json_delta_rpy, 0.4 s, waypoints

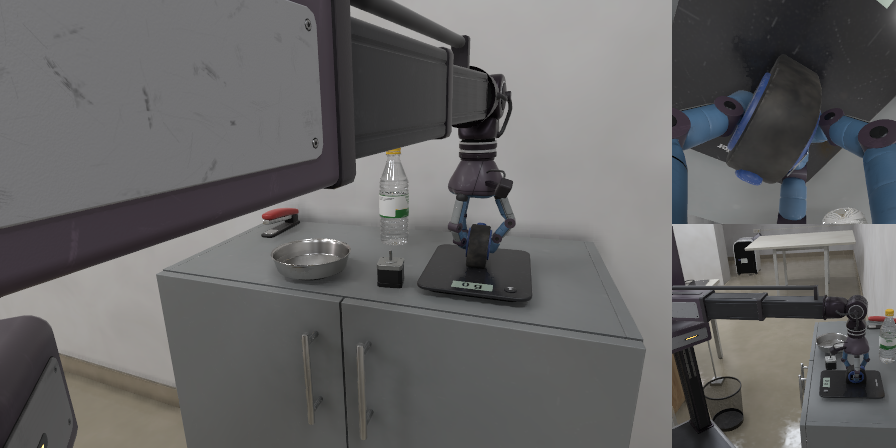R 693 506 53, 0 0 -100, -72 69 0, 22, tips 0 -29 147, 6 13 141, -5 13 140. Camera 230 -43 288, 34 90 -27, 93 -36 -5

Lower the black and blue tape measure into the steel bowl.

{"arm": {"position": {"x": -0.1, "y": -0.2, "z": 2.7}, "grip": 0.05, "thumb": {"thumb_x": 0.0, "thumb_y": 38.9, "thumb_z": -23.0}, "index": {"index_x": -9.0, "index_y": -27.2, "index_z": -13.8}, "middle": {"middle_x": 8.0, "middle_y": -28.2, "middle_z": -13.8}}}
